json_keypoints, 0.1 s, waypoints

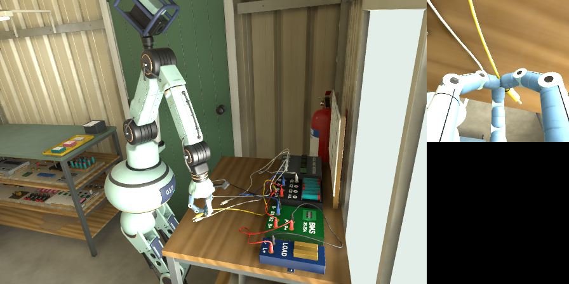R 340 -206 50, 0 0 -100, -23 -97 0, 0, tips 0 -4 134, 9 6 133, -6 4 135. Base. Camera 714 -1019 711, -33 86 -39, 94 32 -9
{"arm": {"points": [340.0, -206.1, 170.0, 342.6, -195.9, 50.0, 338.0, -215.4, 50.0], "thumb": [0.0, -4.4, 134.1], "index": [9.5, 6.2, 132.9], "middle": [-6.1, 4.1, 134.6]}, "base": [0.0, 0.0, 0.000]}

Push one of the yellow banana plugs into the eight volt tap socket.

{"arm": {"points": [341.1, -205.9, 204.2, 342.5, -195.9, 84.2, 338.0, -215.4, 84.2], "thumb": [0.0, 3.3, 128.7], "index": [3.2, 2.1, 128.4], "middle": [3.5, -2.4, 126.7]}, "base": [0.2, 0.6, 0.000]}
